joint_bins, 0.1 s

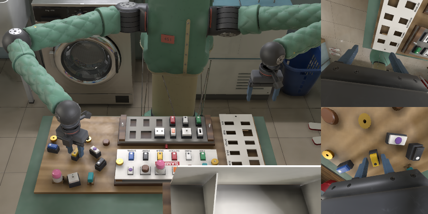R joints 100 56 -99 98 -84 89 -119, 803 -365 42, 0 0 -100, 33 94 0, 38. L joints 138 65 -123 124 112 -90 57, 592 342 181, 0 0 -100, 7 -100 0, 90. Torso joints 517. Base. Camera 1801 -2 1232, -73 -3 -68, -6 100 2

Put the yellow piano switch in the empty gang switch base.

128 128 128 128 128 128 128 88 128 128 128 128 128 128 128 209 128 128 128 128
